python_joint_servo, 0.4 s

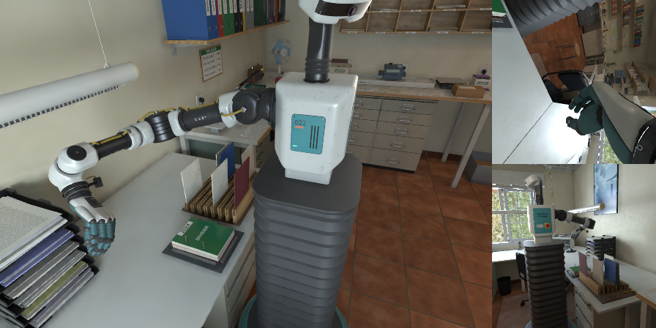R joints 7 73 87 118 -77 -119, 435 -471 320, 56 11 -82, -19 98 0, 14, tips 15 32 124, 21 61 126, 4 61 125, -12 62 122, -27 64 109. Torso joints 439. Base. Camera 745 102 864, -79 -34 -51, -38 93 -4
arm.servo_j([0.131, 1.280, 1.516, 2.061, -1.350, -2.075])
arm.gripper.move(0.014)
arm.move_thumb(0.015, 0.032, 0.124)
arm.move_index(0.021, 0.061, 0.126)
arm.move_middle(0.004, 0.061, 0.125)
arm.move_ring(-0.012, 0.062, 0.122)
arm.move_little(-0.027, 0.064, 0.109)
torso.move(0.439)
base.move(0.000, 0.000, 0.000)

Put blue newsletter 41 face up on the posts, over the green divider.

arm.servo_j([0.131, 1.279, 1.516, 2.060, -1.350, -2.075])
arm.move_index(0.021, 0.062, 0.125)
arm.move_middle(0.004, 0.062, 0.125)
base.move(-0.118, 0.024, -0.026)
